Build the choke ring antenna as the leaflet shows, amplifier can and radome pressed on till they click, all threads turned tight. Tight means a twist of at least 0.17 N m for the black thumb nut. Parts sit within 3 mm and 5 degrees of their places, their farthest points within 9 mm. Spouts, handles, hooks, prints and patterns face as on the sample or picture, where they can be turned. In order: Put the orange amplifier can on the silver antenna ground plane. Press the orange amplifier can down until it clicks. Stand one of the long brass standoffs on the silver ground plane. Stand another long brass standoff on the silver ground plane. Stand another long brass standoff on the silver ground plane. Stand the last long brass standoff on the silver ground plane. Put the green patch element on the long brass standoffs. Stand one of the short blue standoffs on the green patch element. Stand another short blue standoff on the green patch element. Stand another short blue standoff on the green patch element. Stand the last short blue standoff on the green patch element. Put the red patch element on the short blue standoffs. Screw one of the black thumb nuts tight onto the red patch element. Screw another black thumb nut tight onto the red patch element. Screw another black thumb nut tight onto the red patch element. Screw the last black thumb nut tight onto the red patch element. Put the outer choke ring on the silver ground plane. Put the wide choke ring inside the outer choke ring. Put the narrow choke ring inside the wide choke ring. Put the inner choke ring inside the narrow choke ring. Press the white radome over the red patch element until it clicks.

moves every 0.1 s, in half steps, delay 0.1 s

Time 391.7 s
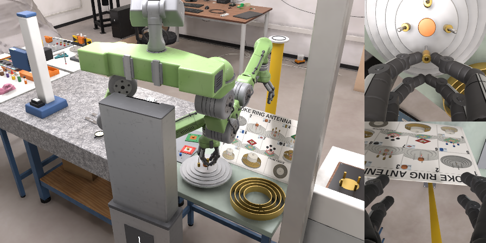C530 R586697646500600500412500547100t518442646i518558647m482558647r482442647e549660583 L522751592500600500598500518008t518513646i518489646m482494646r482506646e449711584

L498544500
L498536500
L498518500
hold
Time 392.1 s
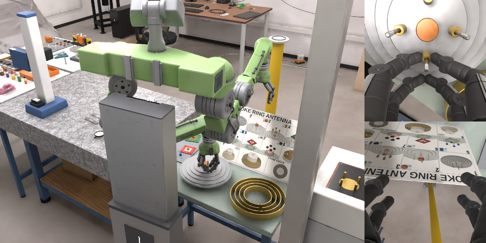C530 R586697646500600500412500547100t518442646i518558647m482558647r482442647e549660583 L522761592499600500598501518008t518513646i518489646m482494646r482506646e448716584

hold
Lt500497499i500505498m500504498r500496498
Lt500499500i500502500m500501500r500499500
Lt500501500i500499500m500499500r500501500
Lt500501500m500499500r500501500
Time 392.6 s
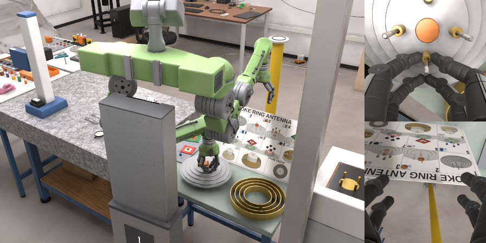C530 R586697646500600500412500547100t518442646i518558647m482558647r482442647e549660583 L522762592500600500598500518009t518514646i518489646m482494646r482507646e448716584

Lt500502500i500498500m500498500r500502500
Lt500503500i500497500m500497500r500503500
Lt500504500i500496500m500496500r500504500
Li500496500m500491500r500508500
Lt500501500i500497500r500508500
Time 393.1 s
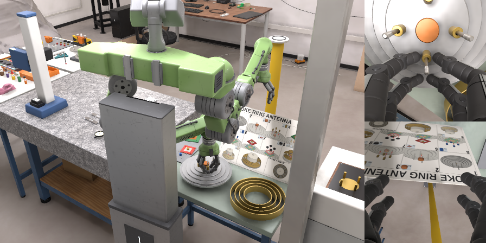C530 R586697646500600500412500547100t518442646i518558647m482558647r482442647e549660583 L522762592500600500598500518017t518518646i518485646m482490646r482511646e448716584

Lt500499500i500498500
L499498498
L499482498
L498462500
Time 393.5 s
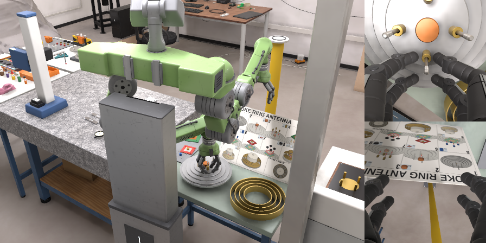C530 R586697646500600500412500547100t518442646i518558647m482558647r482442647e549660583 L522762592500600500598500518019t518518646i518483647m482483646r482517646e448716583

L498440500m500499500
L497430503
L495444521500494500500
L493466546500486500500
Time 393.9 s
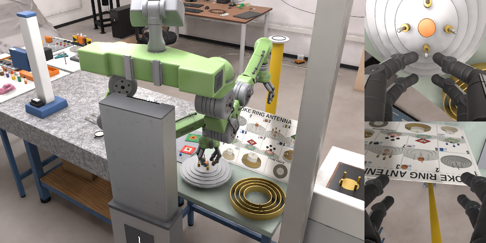C530 R586697646500600500412500547100t518442646i518558647m482558647r482442647e549660583 L522750592500600500598500519019t518518646i518482647m482482646r482518646e449711584

L489484575500478500500
L487492600500470500500
L484496611500464500500
L484498613502464500500
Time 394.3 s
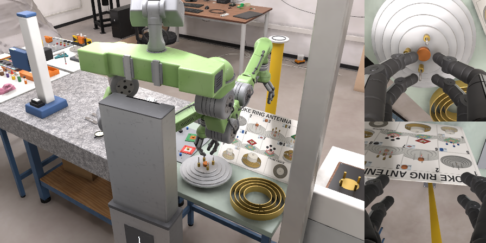C530 R586697646500600500412500547100t518442646i518558647m482558647r482442647e549660583 L521747606500600499595500532019t518518646i518482647m482482646r482518646e450708586

L484500613502464500500
L486500614502464500500
L486502614502462500500
L483504615502462500500
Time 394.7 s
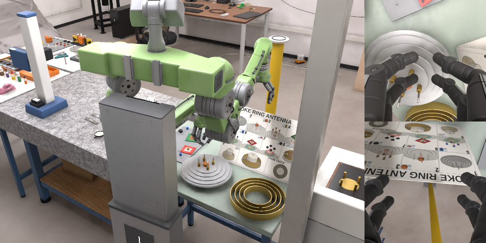C530 R586697646500600500412500547100t518442646i518558647m482558647r482442647e549660583 L518747633500600499581501558019t518518646i518482647m482482646r482518646e454707593

L484510613502464500500
L486514614502464499500
L486520612502464499500
L485526609502462499500
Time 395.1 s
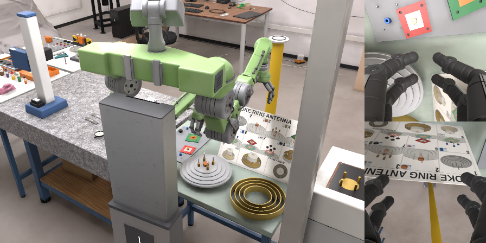C530 R586697646500600500412500547100t518442646i518558647m482558647r482442647e549660583 L515749653500600499566501575019t518518646i518482647m482482646r482518646e459706604

L485534607504462501500
L486542604504464501500
L490552588502466499500
L491560572502470499500
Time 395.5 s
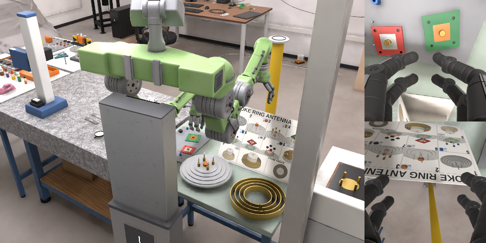C530 R586697646500600500412500547100t518442646i518558647m482558647r482442647e549660583 L512756675499600499545501590019t518518646i518482647m482482646r482518646e464704617

L494554544504476499500
L497540520504484499500
L499522504
hold
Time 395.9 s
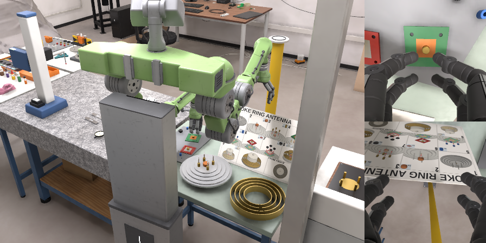C530 R586697646500600500412500547100t518442646i518558647m482558647r482442647e549660583 L511768686500600499528501596019t518518646i518482647m482482646r482518646e465704624

hold
Le505478505
hold
hold
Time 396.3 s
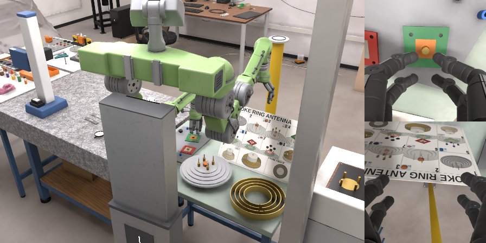C530 R586697646500600500412500547100t518442646i518558647m482558647r482442647e549660583 L511768686500600500527500596019t518518646i518482647m482482646r482518646e465704624

L501516496
Re501502504 L501534496500498500500e507492506
L501542496
L500534500
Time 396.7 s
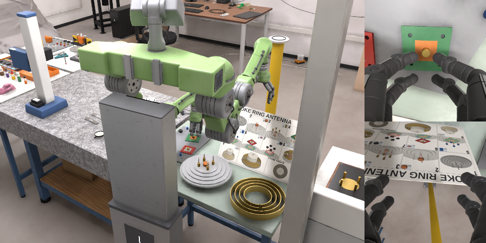C530 R586697646500600500412500547100t518442646i518558647m482558647r482442647e549660583 L512772686500600500527500596019t518518646i518482647m482482646r482518646e466704624

L499522498
hold
L499498498
hold
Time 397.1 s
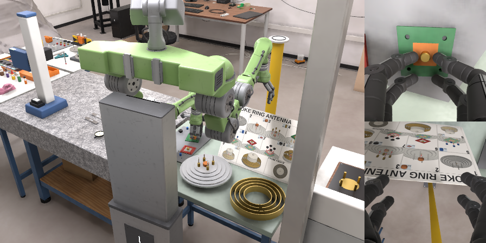C530 R586697646500600500412500547100t518442646i518558647m482558647r482442647e549661583 L512776686500600500527500596019t518518646i518482646m482482646r482518646e466703624

hold
hold
hold
L500498498
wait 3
Lt500496500i500504500m500504500r500496500
hold
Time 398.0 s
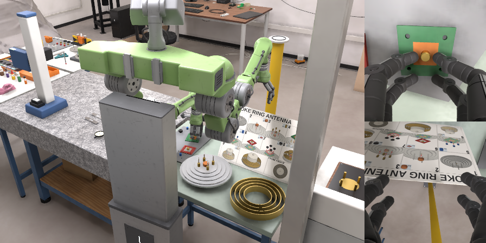C530 R586697646500600500412500547100t518442646i518558647m482558647r482442647e549661583 L512776686500600500527500596019t518518646i518482646m482482646r482518646e466703624

Lt500496500i500505500m500504500
Lt500496500i500505500m500504500r500496500
Lt500501500i500500501m500504500r500496500
Li500499500m500504500r500496500
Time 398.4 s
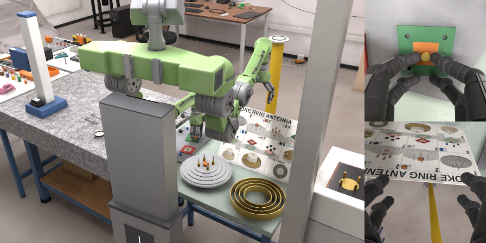C530 R586697646500600500412500547100t518442646i518558647m482558647r482442647e549661583 L512776686500600500527500596011t518514647i518486647m482486646r482514646e466703624

Lm500504500r500496500
Lm500504500r500496500
Lm500504500r500496500
Lm500504500r500496500
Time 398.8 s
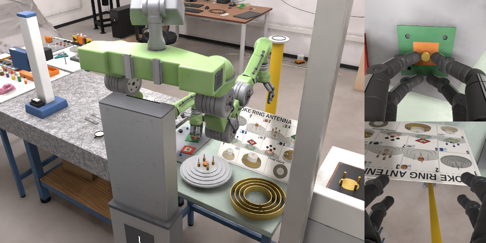C530 R586697646500600500412500547100t518442646i518558647m482558647r482442647e549661583 L512776686500600500527500596013t518515646i518486647m482491646r482509646e466703624

Lt500499500i500502500m500501500r500499500
Lt500495498i500507497m500505497r500495497
Li500508497m500506497r500494497
hold
L499488498i500506498
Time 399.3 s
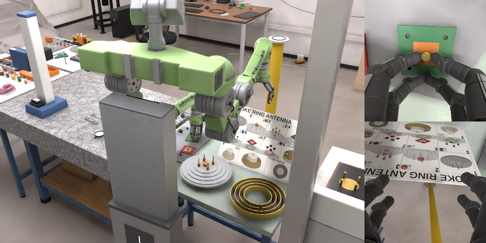C530 R586697646500600500412500547100t518442646i518558647m482558647r482442647e549661583 L512776686500600500527500596010t518514646i518487646m482494646r482506646e466703624

L499470498t500496499
L499448487500502500500
L503428470500506500500
L506420446500510500500
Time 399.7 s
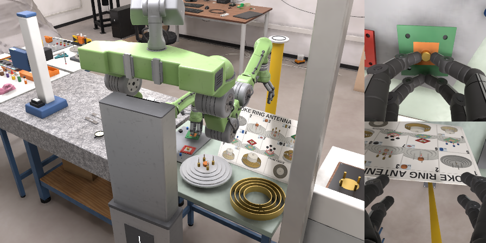C530 R586697646500600500412500547100t518442646i518558647m482558647r482442647e549660583 L512769685500600500528500596010t518514646i518487646m482494646r482506646e465703623

L510422424500512500500
L511434408498512501500
L513444400498512501500
L514454395498512501500
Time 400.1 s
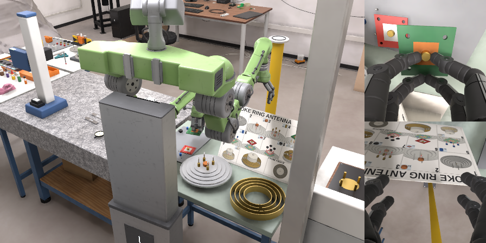C530 R586697646500600500412500547100t518442646i518558647m482558647r482442647e549660583 L514756672501600501534499594010t518513646i518487646m482494646r482506646e463703614

L515464391498512501500
L514470388498512501500
L514476386498510500500
L514480386498510500500
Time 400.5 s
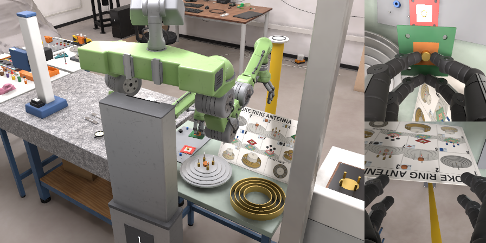C530 R586697646500600500412500547100t518442646i518558647m482558647r482442647e549660583 L518747648500600501543499590010t518513646i518487646m482494646r482506646e459702602

L515484384498512501500
L517488385498512501500
L517492385498512500500
L516496389498512500500
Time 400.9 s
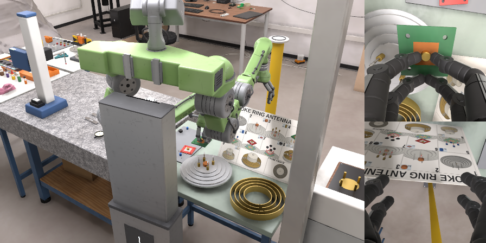C530 R586697646500600500412500547100t518442646i518558647m482558647r482442647e549660583 L521744625500600501550499587010t518513646i518487646m482494646r482506646e454701592

L512500396498510501500
L510500414498508501500
L507500436498506500500
L505500462498504500500
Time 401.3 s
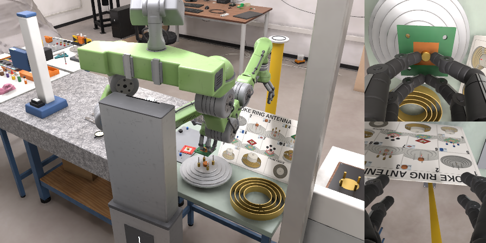C530 R586697646500600500412500547100t518442646i518558647m482558647r482442647e549661583 L523744607500600501555499584010t518513646i518487646m482494646r482506646e451700587

hold
hold
hold
L497498497
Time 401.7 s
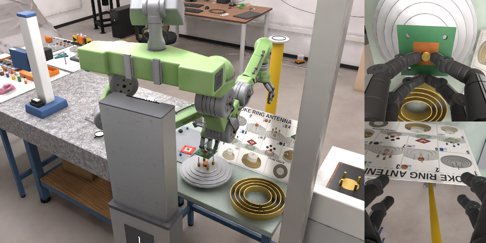C530 R586697646500600500412500547100t518442646i518558647m482558647r482442647e549661583 L524744603500600500556500583010t518513646i518487646m482494646r482506646e451700586

L497500497
L497512497
L499524498
L499528498
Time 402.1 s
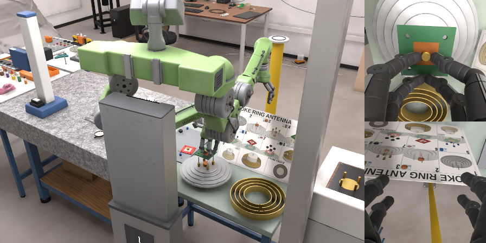C530 R586697646500600500412500547100t518442646i518558647m482558647r482442647e549661583 L524746602500600500556500583010t518513646i518487646m482494646r482506646e451700586

L499522498
L498526500
L499532498
L496536499
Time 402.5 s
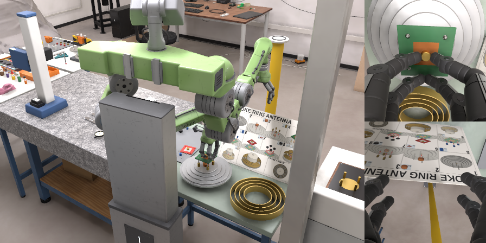C530 R586697646500600500412500547100t518442646i518558647m482558647r482442647e549661583 L524751602500600500556500583010t518513646i518487646m482494646r482506646e450703586

L496534499
L498520500
hold
hold
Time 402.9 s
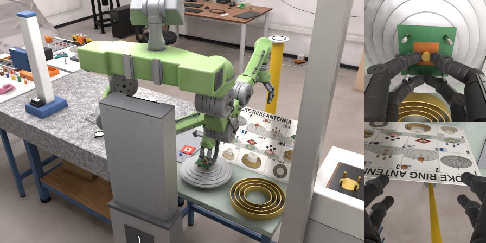C530 R586697646500600500412500547100t518442646i518558647m482558647r482442647e549661583 L524757602500600500556500583010t518513646i518487646m482494646r482506646e450706585

hold
L499500498t500498499i500503499m500503499r500497499
Lt500499500i500501500m500501500r500499500
Lt500501500i500499500m500499500r500501500
Lt500502500i500498500m500498500r500502500
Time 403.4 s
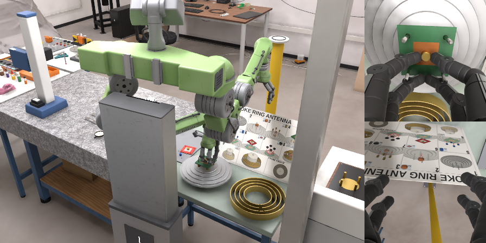C530 R586697646500600500412500547100t518442646i518558647m482558647r482442647e549661583 L524757602500600500556500583011t518514646i518487646m482493646r482507646e450706585

Lt500503500i500498500m500497500r500503500
Lt500503500i500497500m500497500r500503500
Lt500503500i500497500m500492500r500508500
Lt500501500
hold
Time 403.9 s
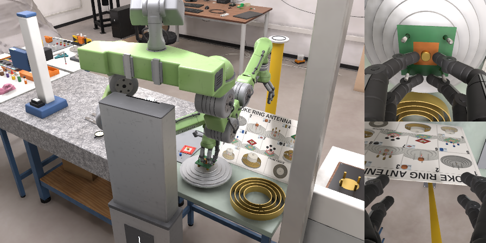C530 R586697646500600500412500547100t518442646i518558647m482558647r482442647e549661583 L524757602500600500556500583018t518518646i518484646m482489646r482511646e450706585

hold
L496490499
L496476499
L496454501m500499500r500501500
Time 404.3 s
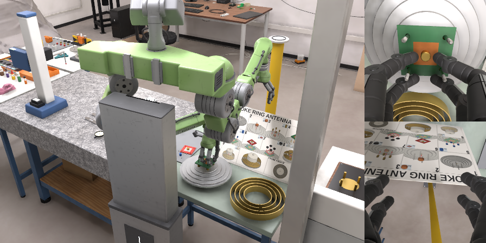C530 R586697646500600500412500547100t518442646i518558647m482558647r482442647e549661583 L524757602500600500556500583019t518518646i518483646m482484646r482516646e450706585

L495434505r500502500
L483426521500502500500m500499500
L463432543500506500500
L447456561500508500500
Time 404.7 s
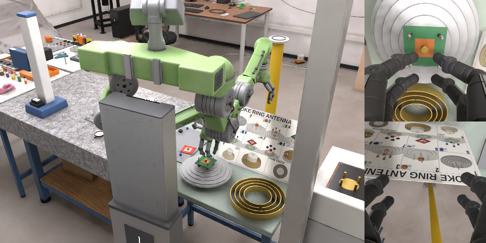C530 R586697646500600500412500547100t518442646i518558647m482558647r482442647e549661583 L523745604500600500557500582019t518518646i518483646m482483646r482517646e450701586

L438484574500510502500
L434508579500510502500m500499500
L434522579502510500500
L435534575502508500500
